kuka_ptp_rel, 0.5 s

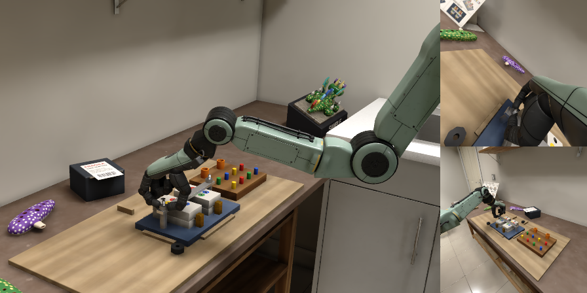R joints -44 19 85 -11 -67 15, 555 427 876, 3 0 -100, 88 48 3, 7, tips 22 36 129, 25 71 130, 8 54 76, -14 52 67. Torso joints 713. Base. Camera -459 1140 1477, 71 -62 -33, -64 -76 5

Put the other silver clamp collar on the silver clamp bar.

PTP_REL {A1 0.00, A2 -0.04, A3 0.09, A4 0.00, A5 -0.03, A6 -0.01}
GRIP(25.0)
SET_thumb({thumb_x -0.1, thumb_y -13.0, thumb_z 0.1})
SET_index({index_x -2.2, index_y 14.5, index_z -0.1})
SET_middle({middle_x 0.0, middle_y -1.6, middle_z 8.9})
SET_ring({ring_x 0.0, ring_y -1.0, ring_z 6.2})
